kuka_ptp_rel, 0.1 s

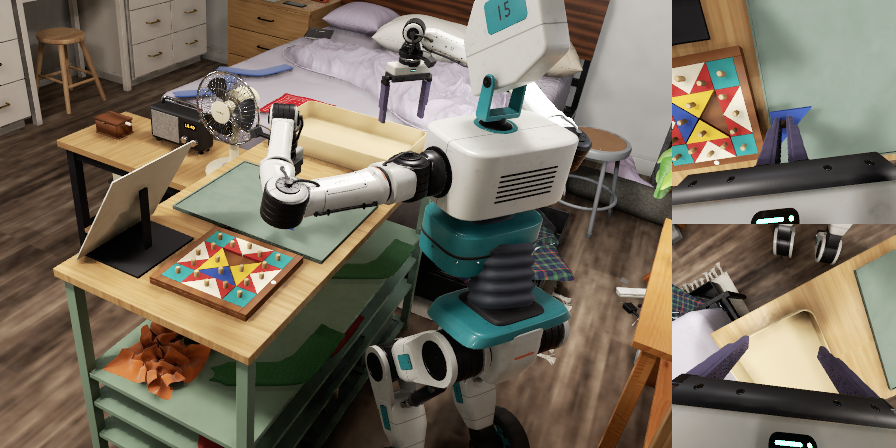R joints 107 11 -87 60 -79 104 -130, 544 -70 961, 0 0 -100, 0 100 0, 128. L joints 83 99 -71 125 -81 100 62, 294 434 858, 0 -1 -100, 58 -81 1, 10. Torso joints 227. Base. Camera -965 1003 1687, 74 -43 -52, -46 -89 8

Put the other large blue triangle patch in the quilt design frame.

R: PTP_REL {A1 0.01, A2 0.02, A3 0.01, A4 0.05, A5 0.00, A6 0.00, A7 0.03}
L: PTP_REL {A1 1.34, A2 3.93, A3 -1.88, A4 -1.70, A5 -0.65, A6 -0.34, A7 1.30}
L: GRIP(0.1)
